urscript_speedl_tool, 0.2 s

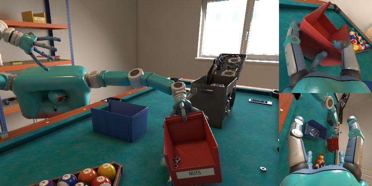R -382 58 836, 82 45 34, 50 -31 -80, 126, tips 0 -73 123, 72 0 123, 0 72 123, -72 0 123. L 181 310 672, -4 36 -93, -30 -90 -33, 2, tips 0 12 111, 78 0 120, 0 -4 102, -84 0 117. Camera 433, 0 27 96, 100 0 0

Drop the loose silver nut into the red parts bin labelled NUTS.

speedl(in_tool([0.000, 0.000, 0.000, 0.00, 0.00, 0.00]), a=5) # right
rq_move(0) # right
set_thumb([0.000, 0.000, 0.000]) # right
set_index([0.000, 0.000, 0.000]) # right
set_middle([0.000, 0.000, 0.000]) # right
set_ring([0.000, 0.000, 0.000]) # right
speedl(in_tool([-0.038, 0.001, -0.015, -0.05, -0.17, 0.00]), a=5) # left
rq_move(255) # left
set_thumb([0.000, 0.000, 0.000]) # left
set_index([0.000, 0.000, 0.000]) # left
set_middle([0.000, 0.000, 0.000]) # left
set_ring([0.000, 0.000, 0.000]) # left
